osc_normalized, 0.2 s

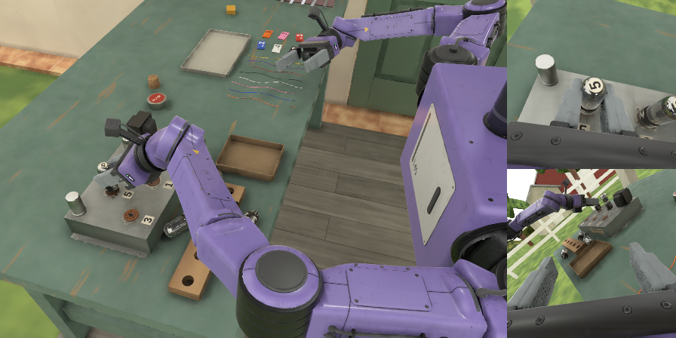R 374 -417 125, 61 79 -7, 71 -58 -41, 94. L 719 -10 100, 82 -8 -57, -10 -99 -1, 27. Camera 351 507 697, 10 -69 -72, -99 -14 0

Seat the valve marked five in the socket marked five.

[0.000, 0.000, 0.000, 0.000, 0.000, 0.000, -1.00, 0.000, 0.000, -0.050, 0.001, 0.022, -0.004, 0.63]
